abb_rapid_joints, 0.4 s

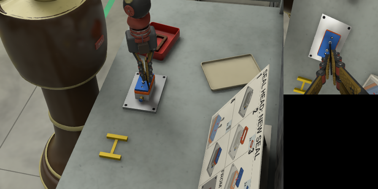R joints 13 13 47 106 -4 11 46, 435 -99 961, 4 -2 -100, 82 57 2, 4. Torso joints 408. Camera 929 -1018 1945, -34 61 -72, 91 42 -8
MoveAbsJ [13.3,12.9,47.3,106.4,-3.9,10.8,45.9], vmax, fine, tool0;
g_MoveTo 3.8;
Set_torso [408.2];

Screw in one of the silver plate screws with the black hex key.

MoveAbsJ [14.2,7.0,54.2,105.5,-8.8,12.1,102.1], vmax, fine, tool0;
g_MoveTo 0.3;
